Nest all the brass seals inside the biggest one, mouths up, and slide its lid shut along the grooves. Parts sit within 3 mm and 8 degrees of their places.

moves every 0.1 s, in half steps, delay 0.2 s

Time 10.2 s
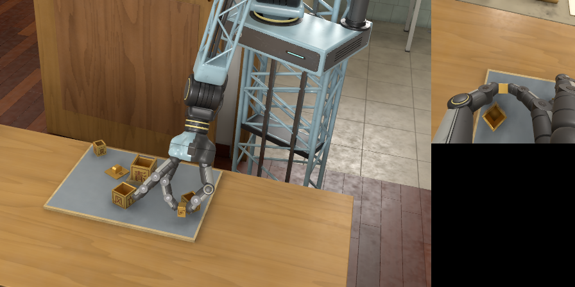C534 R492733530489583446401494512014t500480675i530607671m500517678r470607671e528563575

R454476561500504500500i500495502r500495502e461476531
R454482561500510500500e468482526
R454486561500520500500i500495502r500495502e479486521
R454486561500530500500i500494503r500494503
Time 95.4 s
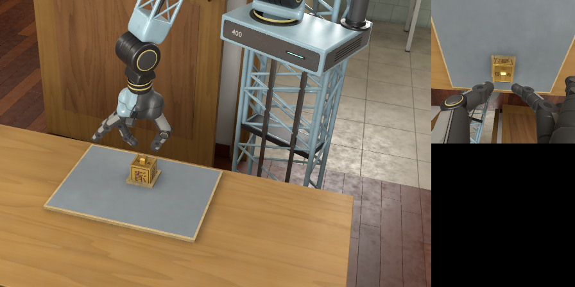C534 R465719572502600507402501522036t500469676i530624657m500528678r470620661e508548598

R504478518476500505500r500504496
R504482515480500503500r500501499
R502486514483502502500r500501499
R503488512485502504500r500503497
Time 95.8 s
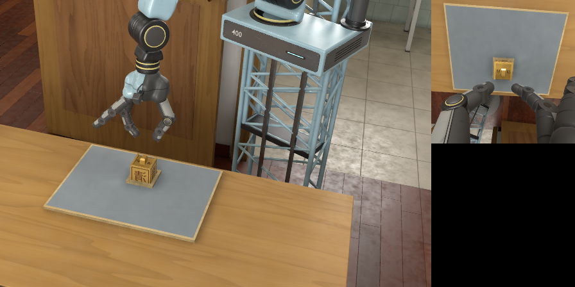C534 R466714576498599489402500522035t500469676i530625657m500528678r470623659e502540615

R505488514485500504500r500503497
R503488512486500502500
R502490511486500502500
R504492511488500503500
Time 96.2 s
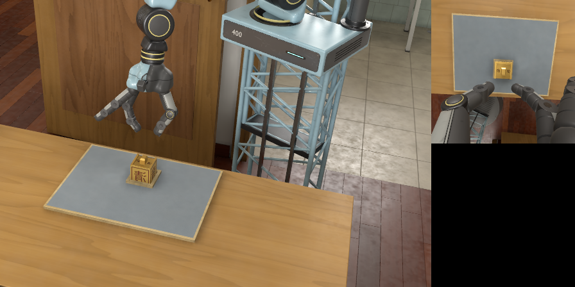C534 R466711578495598479403500522035t500470676i530625657m500528678r470623659e495537628

R503492512489500502500
R503492512489500502500
R502492511489500502500
R503492510488500503500
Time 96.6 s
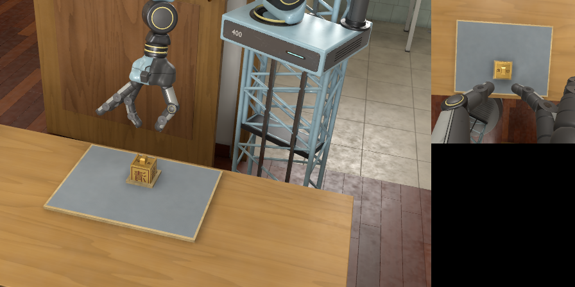C534 R467709580493595471403500522035t500470676i530625657m500528678r470622659e488536641

R504492511486500502500
R505492514486500502500
R502492514486500502500
R503492512486500502500
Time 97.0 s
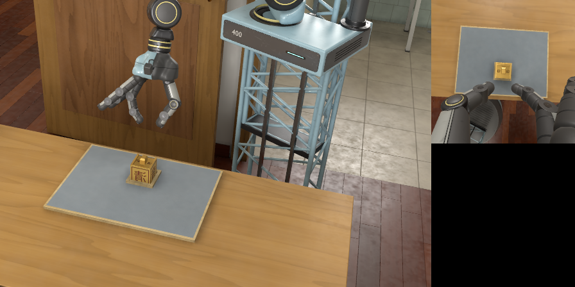C534 R467707583491592462403499523035t500470676i530625657m500528678r470622659e481538656

R503494510489500502500
R501496508492500501500
hold
R502500501
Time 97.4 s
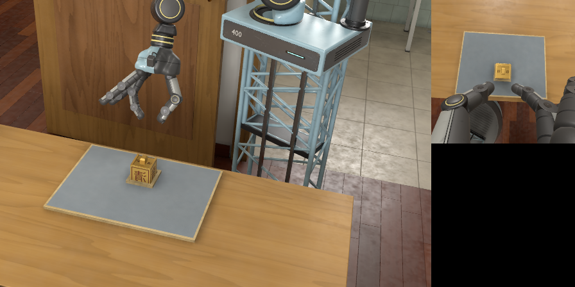C534 R468706585489589455403499522035t500470676i530625657m500528678r470622659e475542669

hold
hold
hold
hold
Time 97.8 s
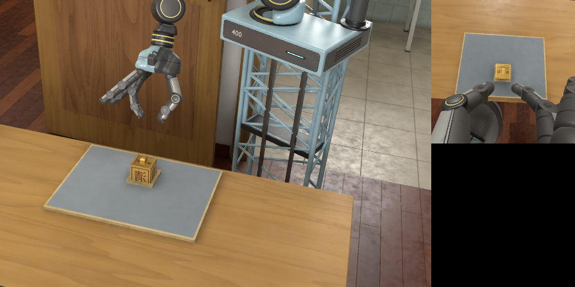C534 R468706585489588454403500522035t500470676i530625657m500528678r470622659e474542670

hold
hold
hold
hold
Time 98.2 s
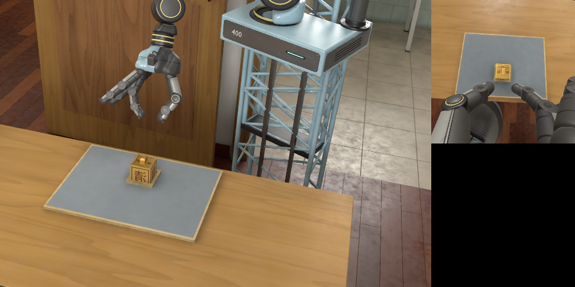C534 R468706585489588454403500522035t500470676i530625657m500528678r470622659e474542670

hold
hold
hold
hold
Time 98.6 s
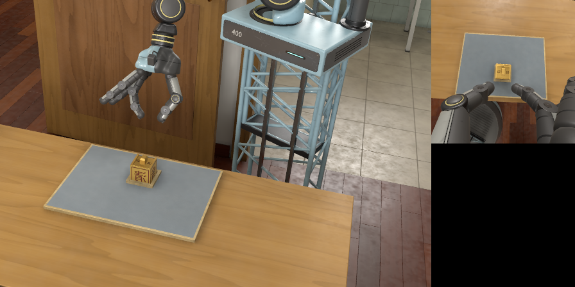C534 R468706585489588454403500522035t500470676i530625657m500528678r470622659e474542670

done
